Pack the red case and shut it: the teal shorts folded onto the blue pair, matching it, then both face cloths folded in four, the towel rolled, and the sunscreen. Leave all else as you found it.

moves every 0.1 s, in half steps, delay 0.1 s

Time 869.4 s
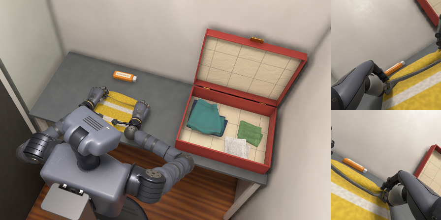C556 R491858491512572568526431568000t516542623i522557627m505556627r487548622l472550609e546834397 L442858510536572559474569432000t513459623i517444626m505445626r488452622l473451609e360848409

R499504498
L498502501
hold
hold
R500498500t502518492i504485494m500494496r500504500l499505501
R501498497t500500499i503498498m499504498r499514501l499511501
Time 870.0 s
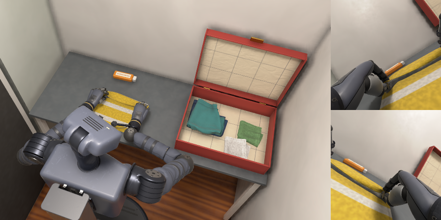C556 R491858491513571569525431567000t516541623i516558626m505555626r488548622l472549609e546834397 L442859510536571560474569433000t513459623i517444626m505445626r488453622l473451609e360848409

R499496496t498487501i503511500m499511499r500517500l500518500
R498496494t497484502i501510499m500511499r501511499
R498496494t497484502i501510499m500509500r501508499l501507499
R498496497500502500500t499494500i501503499m500503500r500504500l501504500
R499498498t500499500
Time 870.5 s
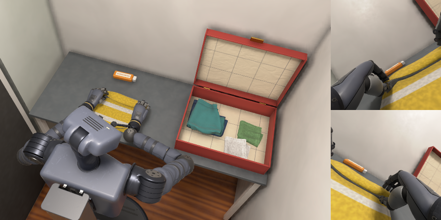C556 R491857490513571569525431567028t515525625i521568625m504568625r488566621l472567609e546835397 L442859510536572560474569433000t513459623i517444626m505445626r488453622l473451609e360848409

Ri500499500
Rt500501500l500501500
hold
R499498498t500498500i500502500m500502500r500503500l500503500
R494494492498498501500
R493490486495498503500e508494502
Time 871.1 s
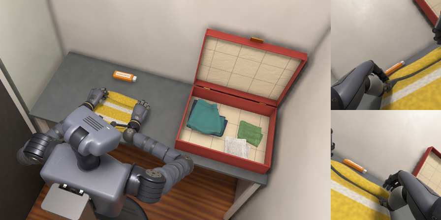C556 R490857489513572569526431567029t515525624i521569625m504569625r488569622l473571609e546835397 L442859510536572560474569433000t513459623i517444626m505445626r488453622l473451609e360848409

R496482486489500505500
R498476494480500506500
R499472503475500509500
R503468508472500511500
R503472508469498511500e505470526
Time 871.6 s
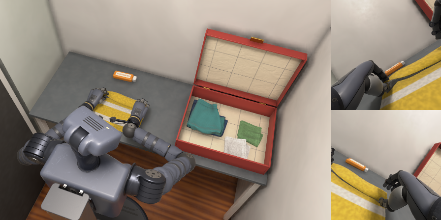C556 R489851487507584554530447579031t515524624i521570625m504570625r488570622l473572609e548831400 L442859510536572560474569433000t513459623i517444626m505445626r488453622l473451609e360848409

R504478509469500511500e503468527
R504486514469500511500
R505494516469500511500
R506498520472500511500
R509498525472500511500
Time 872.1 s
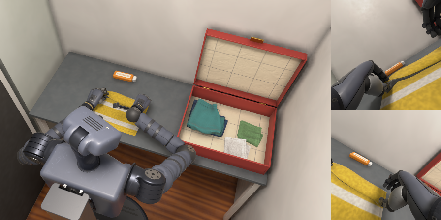C556 R490848490497596528534475591031t515524624i521570625m504570625r488570622l473572609e547824406 L442859510536572560474569433000t513459623i517444626m505445626r488453622l473451609e360848409

R511500528469500511500
R512500533469500511500
R511502536472500511500
R513502537472500511500
R512502533477500508500
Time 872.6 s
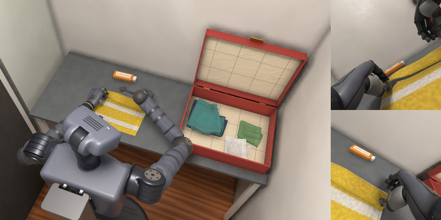C556 R493848498486599499535506594031t515524624i521570625m504570625r488570622l473572609e542817414 L442859510536572560474569433000t513459623i517444626m505445626r488453622l473451609e360848409

R508500523484500505500
R505500511492500503500
R502500503
hold
hold
R501510502496500501500t500496500i500504500m500504500r500504500l500504500
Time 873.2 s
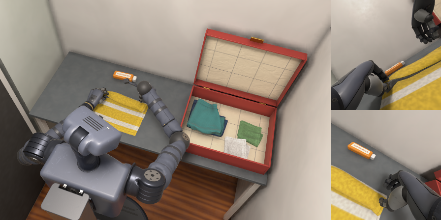C556 R494848501483598492535514593031t515524624i521570625m504570625r488570622l473572609e540815417 L442859510536572560474569433000t513459623i517444626m505445626r488453622l473451609e360848409

R501520502491500504500
R501528504486502504500
R502536503484502505500e487496509
R501540502491500504500
R501538502
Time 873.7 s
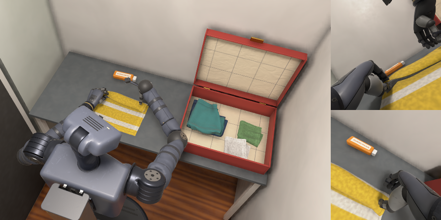C556 R494855501480596482535525591039t515520624i521574625m504574625r488574622l473576609e537815418 L442859510536572560474569433000t513459623i517444626m505445626r488453622l473451609e360848409

R500530500
R500522500
R500512500
hold
hold
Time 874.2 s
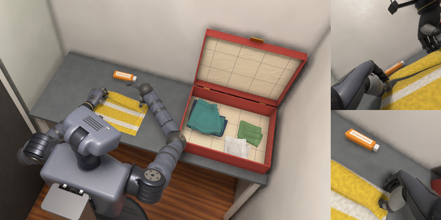C556 R494861501480596481534525591039t515520624i521574625m504574625r488574622l473576609e536817418 L442859510536572560474569433000t513459623i517444626m505445626r488453622l473451609e360848409

R500502500
R500504500
Rt500501500
R500504500
R500504500
R500506500
Rt501501500
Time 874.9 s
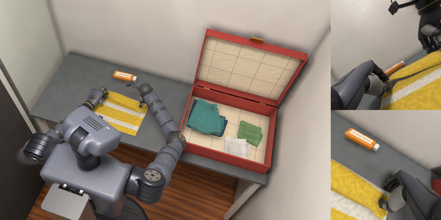C556 R494862501480596481534525591039t515520624i521574625m504574625r488574622l473576609e536817417 L442859510536572560474569433000t513459623i517444626m505445626r488453622l473451609e360848409

hold
hold
Rt500502500 L499500498t505475488i503519492m500509495r500498500l499498500
L499498496t503490495i503508496m499500498r500492500l498492501
L499496496502500499500t501508501i503491500m499492499r499480502l499485500
L498496497t500514501i500487500m499489499r500485501l501482500
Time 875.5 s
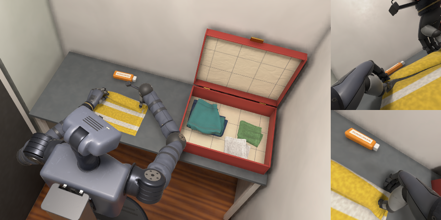C556 R494862501480596481534525591039t515520624i521574625m504574625r488574622l473576609e536817417 L442858509536571560474569433001t515459623i521443626m504443626r487448622l471446610e360848408

L499496496t500516502i500489499m500490500r501493499
L499496496t500510501i500495499r501496499
Lt500503500m500499500
Li500501500
hold
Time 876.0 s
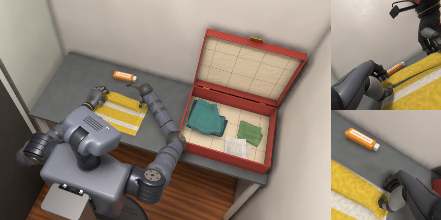C556 R494862501480596481534525591039t515520624i521574625m504574625r488574622l473576609e536817417 L441857508536571561475570433026t515474624i521433625m504432625r488433622l473430610e360848407

Rt500502500
L499500498t500502500i500497500m500498500r500497500l500497500
L496496493496500501500
L493488486494498502500m500498500e474482512
L495480489486498504500e466468532
L498474497479500509500
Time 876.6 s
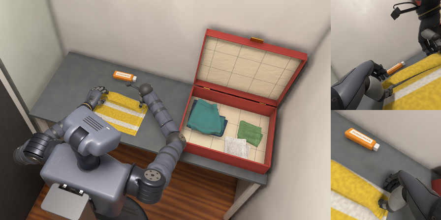C556 R494862501480596481534525591039t515520624i521574625m504574625r488574622l473576609e536818418 L440855506534575557474566429030t515476624i521430625m504430625r488430622l473428610e355844411

Rt500502500 L502472503473502510500
R500504500 L502472506469500511500
L503474508470500513500
L504478509470500513500
L504486514469500511500
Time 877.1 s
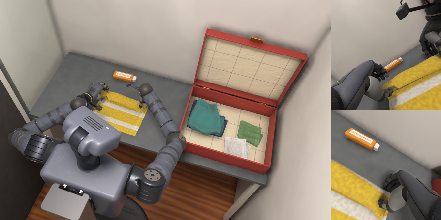C556 R494862501480596481534525591039t515520624i521574625m504574625r488574622l473576609e536818418 L441849506527589537469544416030t515476624i521430625m504430625r488430622l473428610e351833425

L507494517469500511500
L509498521472500511500
L508500523472500511500
L510500527469500511500
L512500533469500511500
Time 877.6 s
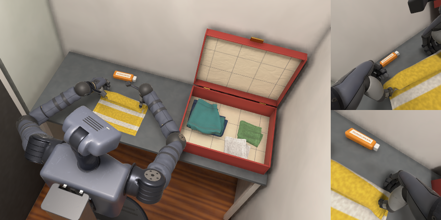C556 R494862501480596481534525591039t515520624i521574625m504574625r488574622l473576609e536818418 L442848511516599507466512407030t515476624i521430625m504430625r488430622l473428610e361826442

Rt501502500 L514502536472500511500
L514502536472500511500
L513502530477500508500
L510502522484500505500
L503502512492500503500
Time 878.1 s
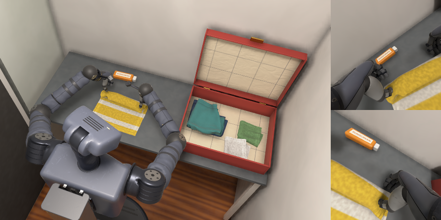C556 R494862501480596481534525591039t515520625i521574625m504574625r488574622l473576609e536818417 L445849518507598484465487407030t515476624i521430625m504430625r488430622l473428610e375820453

hold
hold
hold
L501508504495500503500t500504500i500497500m500496500r500496500l500496500
L501518504491500504500
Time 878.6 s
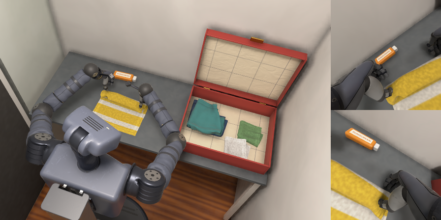C556 R494862501480596481534525591039t515520625i521574625m504574625r488574622l473576609e536818417 L445849519506598481466484407032t515476624i521429625m504429625r488429622l473427610e376820453

L502528506487500506500
L499536506486500507500
L501538504
L501538502
L500530500500500500500
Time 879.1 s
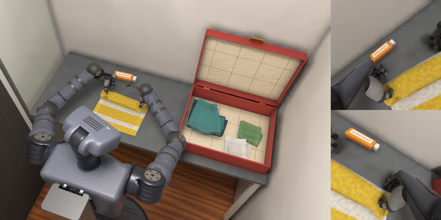C556 R494862501480596481534525591039t515520625i521574625m504574625r487574622l473576609e536818417 L445858519502596473466475409038t515479624i521427625m504426625r488426622l473424610e380821454

Rt500501499 L500522500
L500512500
hold
Rt500502500 Lt500501501
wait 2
L500502500
L500504500t500501500
hold
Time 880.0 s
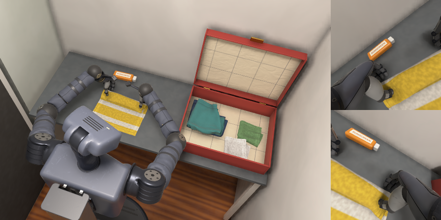C556 R494862501480596481534525591039t515520624i521574625m504574625r488574622l473576609e536818417 L445861519502596473466475409038t515480625i521427625m504426625r488426622l473424610e380822453

Rt500502500 L500504500
Rt500502501 L502506499
hold
hold
hold
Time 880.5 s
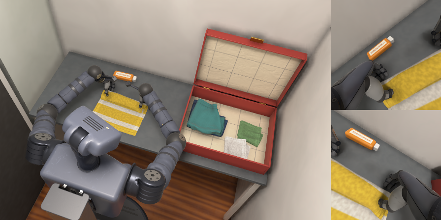C556 R494862501480596481534525591038t515520625i521574625m504574625r488574622l473576609e536818418 L445862519502596473466475409038t515480624i521427625m504426625r488426622l473424610e380822453

hold
R498504497497500499500t500507499i500494500m500493500r500494500l500494500 L499504498497502499500t500495500i500507500m500505500r500506499l500506500
R497506492i500490500m500490500l500490500 L497506495496502501500i500509500l500510500
R498506494496500501500m500495500r500494500l500496500 L498506494494500502500t500495500i500504500m500505500r500506500l500505500
R499506496496500501500t500504500i500496500m500496500r500495500l500496500 L499504496492500503500t500496500i500504500m500505500r500504500l500504499
R499506498494500502500t500503500 L499504498492500503500t500496500m500505500r500504500
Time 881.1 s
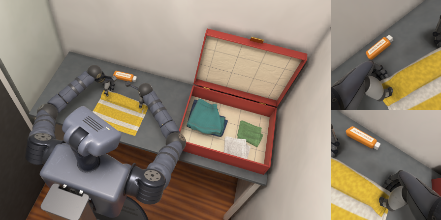C556 R493862499479595479534528590025t515526624i521565625m504566625r488567622l472569610e535817418 L445862518501595468466471411026t515474624i521434625m504433625r488433622l472432609e381822454

R499506498495500503500t500503500i500499500 L499506498494500502500t500499500i500500501m500501500r500504500l500503500
R498506497495500503500t500505499i500497500r500494500l500494500 L498504497495500503500t501489497i500505498m500503499r500506500l500505500
R499506496494500502500t501516496i499491498m500496499 L498504497495500503500t502479493i499511496m500505498l500505500
R499506498494500502500t502524492i499487496m500493497r500495500l500495500 L499504498494500502500t502478493i499512496m500506498
R500506500494500502500t502519494i499489497m500494498 L500504500494500502500t502484495i500509498
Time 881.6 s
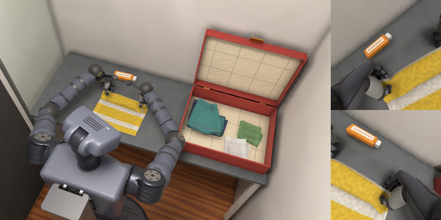C556 R493862499477594474533533588012t516535623i521560624m504562624r488560622l472562610e534817419 L444862517499593463466465413011t516464622i521438624m504438624r488440622l472438609e383821455

Rt500511497i500494498r500497500l500498500 Lt501490497i500507499m500502500r500501500
Rt500505498i500497499m500498500l500498500 Lt501492498r500502500l500501500
Rt500503500i500498500 Lt500495499i500505499l500502500
Rt499501500i500499500m500499500r500499500l500498500 Lt500498500i500504499m500501500r500502500
Rt499499500i500499500 Lt500499500i500503499l500502500
Rt500506499i500495499m500497500r500498500 Lt500493498i499506498m500502499
R499504496t501517494i500489497m501495498 L499504498t502482494i499512497m500505499
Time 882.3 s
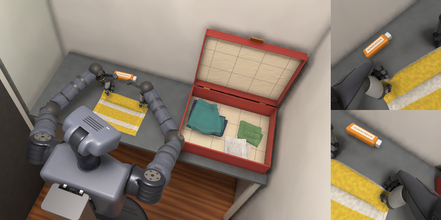C556 R493862499477593472533534588011t516534623i521560625m504560625r487557622l472558610e534816419 L445862517499593462466464413012t516466623i521438625m504438624r488442622l472441609e384820455

R498504494t502527488i499484494m501492497 L498504497t503473488i499516494m501507497
R501506494t502527488i499485494m501492497l500499500 L497506495i499516494m501507497r500501500
R502508496 Lt503474489i499516494m501507498r500502500l500501500
Rt503526488i499486494r500498499l500498500 Lt503475489
Rt503526488m500492497 Lt503474488i499516494m500507498l500501500
Ri499485494 Li499517494r500502500l500502500
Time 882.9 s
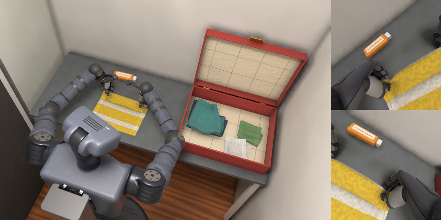C556 R493862498477593473533534588006t516537623i521557624m505558624r487555622l472556610e534817419 L444862516499593462466464413007t515463623i520440625m504441624r488444622l472442609e383821455

Rt503527488r500498500 Lm500507497
hold
Ri499484494m500492497l501499500 Lt503473488i500517494
Lm500508498
Rm500491497r500498499 Li499518494
Rt503528487i499484494l500499500 Lt504472487r500502500l500501500
Ri499483494 Li498518493m501509497l500502500
R502506499502500499500m500491496r500498500l500499500 L496506498500500500500t504471487r500502500
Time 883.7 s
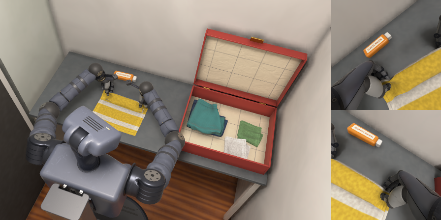C556 R493862498477593473533534588005t517536623i522557625m504557625r487553622l473554610e534817419 L444861516499593462466464413006t515463623i522442625m504442625r488446622l472445609e383821455

R501502497505500497500t502529487 L498504497504500499500
R499498496511500495500t502530486i497483493m501491496r501497500l500499500 L498500497512498497500r500502499
R499494496516500495500l500499500 L497494495518498495500t504470486m500509496l500501500
R499488496519500492500t502530486m501490496l500499500 L496490493522500493500i497518493
R498486494521500491500 L497488495523500492500
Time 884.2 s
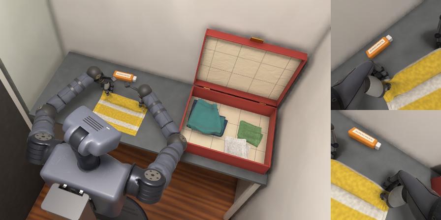C556 R493860497480596482534524591005t517537623i523557626m504557625r488552622l472553610e537818417 L444860516502596472466475410005t515462623i522443625m504442625r488447622l472446609e379822453

R497486492523500492500t502530486 L497486495525498491500r500502500
R497484492523500492500i497481492l500499500 L494484492524498489500m501509496
R497482488523502492500r500498499 L495482489522500490500i501519492l501501500
R495482484523500492500t502530486 L493482486523500492500
R495484482523500492500 L491484482523500492500
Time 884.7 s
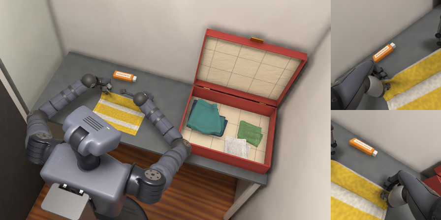C556 R492856495489599506535499593005t517538623i522558626m504557626r488551622l472552610e543822411 L443856514511599497465501406004t513462623i519442626m505443625r487448622l473447609e367827445

R494488480522500490500m500488495e516508485 L492488481522500490500m500510496r500502499
R494490480522500490500l500499500e516508485 L494490480522500490500
R492492481523500492500i498479491e512512482 L491494479523500492500
R493496478523500492500m502488494r500498500 L491494479523500492500
R492498477523500492500t502530486 L492496477523500492500
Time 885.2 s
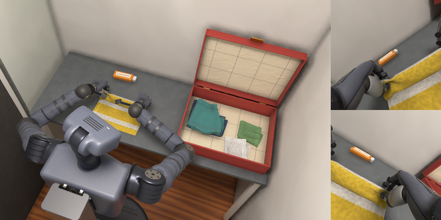C556 R491853491498596527534475591004t518538623i530555626m503557627r487551622l472551610e547826406 L442853509520596518466524409004t513461623i519442626m504443626r487448622l473448609e357830435

R492498477523500492500i490483493m502487494 L492500477523500492500
R492502477522500490500 L492502477524500489500
R492504477522500490500 L491504475522500490500
R491508475523500492500i494479491r500498499l500499500 L489508476523500492500
R492510474523502492500t503529486e501516480 L489510476523500492500i501520492
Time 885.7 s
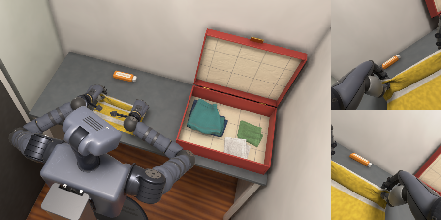C556 R489853486505589546531455584003t516540623i524558627m505557627r487550622l472551610e548830401 L440853504527589537469544416004t513461623i519442626m504442626r487448622l473448609e351833425

R492512474523502492500 L491512475523500492500
R492512477521500491500i492481492 L492512477521500491500t506471487e495526441
R493514478517500493500 L493514478517500493500e498524446
R494516480514500496500t502530486 L491514479516500495500e504524447
R494516480511500495500i493480491 L491516479514500493500i500521491r501503499l500501500e509524444
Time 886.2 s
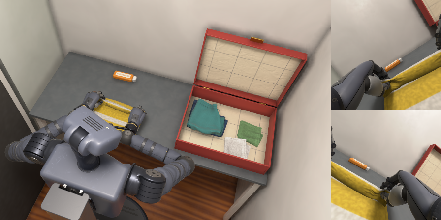C556 R486856479511577563528437572002t516540623i527557627m505558627r487549622l472550610e547835395 L437856498533577554472563427003t514460623i520441626m504442626r487447622l473448609e349841407

R494514480511500495500m500486493 L492516481511498495500t505471486m500512495
R495514484509500496500l500499500 L493514486509498496500
R497510492506500498500t503530485i491481492r500498500 L496510491506500498500
R498506497m501485493
Li496521491r500503499
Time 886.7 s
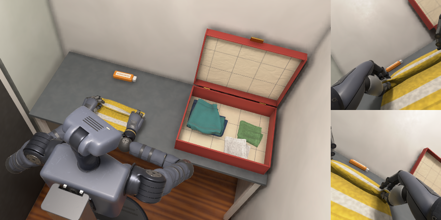C556 R485858476513572568526431568002t515540624i527556626m504558627r487549622l472549610e546838393 L436858494535572560475569432003t515460623i523442626m503442627r487448623l473448609e351845397

Ri492480491
Lr500503499
hold
Ri491481492 Ll500501500
R503500501t503529486i491482492m500486493r501499499l500501500
R502498499t501517493i493489495m500493496r500505500l499505500
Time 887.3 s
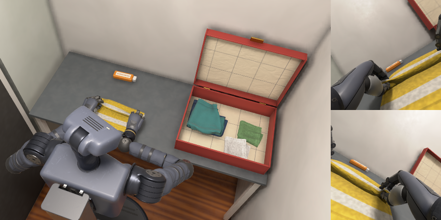C556 R485858476513572568526431568002t516540624i527555627m504558627r487548622l472549610e546838393 L436858494536572559475569432003t513460623i517441626m502442626r487449622l473449609e352845397

R502498496t500498499i494503498m500504498r500512500l498516501
R501498494t499487501i494511500m501510499r500515500l499518501
R501498494502500499500t500485501i497511499m501509498r501511499l501512500
R499496496502500499500t499487501i497509499r501508499l501505499
R498496497t500495500i498504499m500502499r500505500l501504499
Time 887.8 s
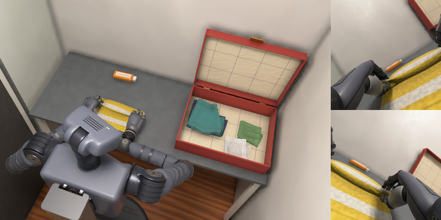C556 R485858475513571569525431567024t515528624i522566626m504567625r488564622l471567610e547838392 L436858494535572560475569432003t512460623i517441626m502443626r487449622l473449609e351845397

Rt500499500i499500500l501503499
Rt500502500m500499501
Ri501500501m500500501
Rt500506499i501499500r500496500l500496500
Rt500508498i500498499m500499499l500495500
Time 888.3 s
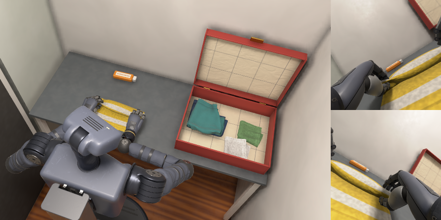C556 R485857474513571569526431567026t515527624i521568626m504568626r487567622l472569609e546838392 L436858495535572559475569432003t512460623i517441626m502443626r487449622l473449609e351845397

R497496495t500505499i500498499r500497500l500497500
R493492486497500499500t500499500i500501500m500501500r500502500l500502500
R493486483491500504500t500493501i500503500m500502500r500506500l500506500
R495478489483500507500t500492501m500503500r500506500l500506500
R499474498477500508500i500502500e503484519
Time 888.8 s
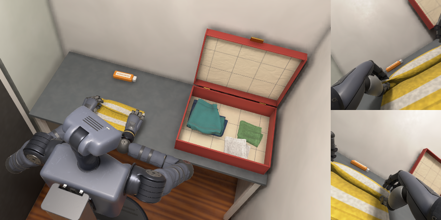C556 R483854471511576564527436572028t515526624i521569625m504569625r487569622l472571609e546838392 L436858494535572559475569432003t512460623i517441626m502443626r487449622l473449609e351845397

R502470506473500510500
R504470509471500510500
R505474511469500511500
R504482514469500511500
R507490517469500511500
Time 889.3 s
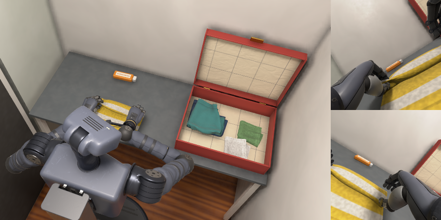C556 R484848473503591540532461586031t515524624i521570625m504570625r487570622l472572609e546833399 L436858494535572559475569432003t512460623i517441626m502443626r487449622l473449609e351845397

R509496521470500513500e497480524
R510496522472500511500
R510498527471500510500
R512500533469500511500
R513500537469500511500
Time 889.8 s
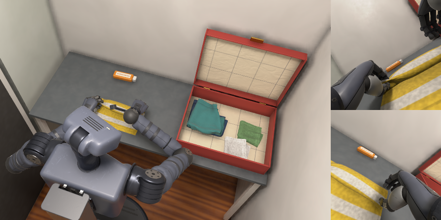C556 R486848479492599513535491593031t515524624i521570625m504570625r487570622l472572609e544828405 L436858494535572559475569432003t512460623i517441626m502443626r487449622l473449609e351845397

R515498538470500513500
R513498534475500509500
R511500528481500508500
R507500517489500505500
R503500508
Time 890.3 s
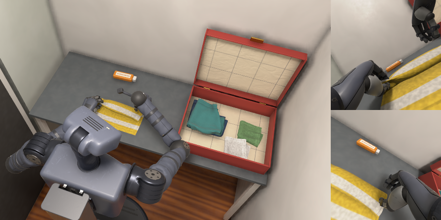C556 R489848486484598491534514593031t515524624i521570625m504570625r487570622l472572609e541823411 L436859495535572559475569432003t512460623i517441626m502443626r487449622l473449609e351845397

hold
hold
R500502500500500500500t500499500i500501500m500501500r500501500l500501500
R502510503494500502500t500494500i500506500m500505500r500506500l500506500
R504518509489500505500
R503528512483500507500t500496500
